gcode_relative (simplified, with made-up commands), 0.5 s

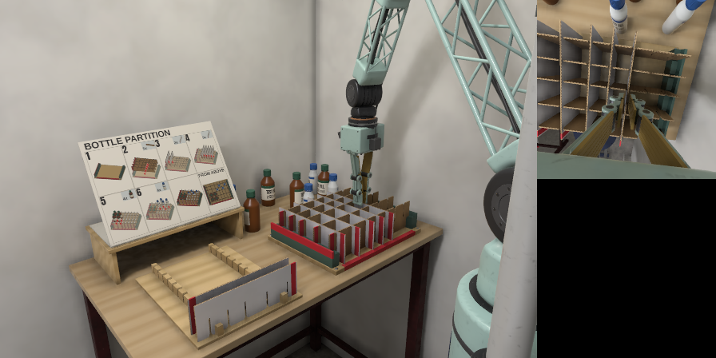R 637 -267 123, 0 0 -100, 0 -100 0, 12. Camera -199 757 620, 75 -58 -31, -62 -78 -4

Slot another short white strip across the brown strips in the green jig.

G91 G1 X-15.2 Y76.0 Z29.9 A0.0 B0.0 C-12.2 S12.0
